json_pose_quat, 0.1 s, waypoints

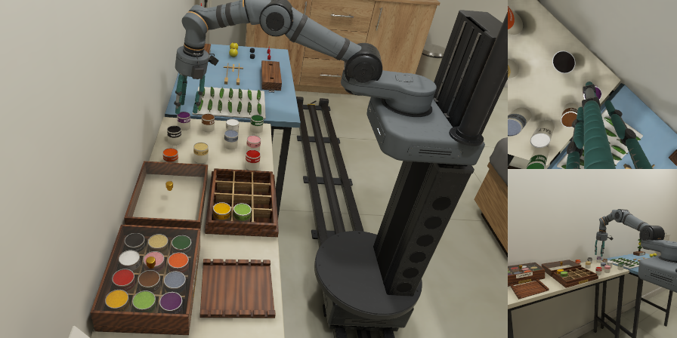R 754 -106 84, 15 -3 -99, 98 -9 15, 54. Base. Camera 560 1183 802, -4 -80 -60, -100 -1 7
{"arm": {"position": [0.754, -0.106, 0.084], "rotation": [0.062, 0.737, 0.671, 0.044], "gripper": 0.054}, "base": [0.000, 0.000, 0.000]}

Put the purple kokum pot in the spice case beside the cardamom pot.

{"arm": {"position": [0.755, -0.106, 0.080]}, "base": [0.000, 0.001, 0.000]}
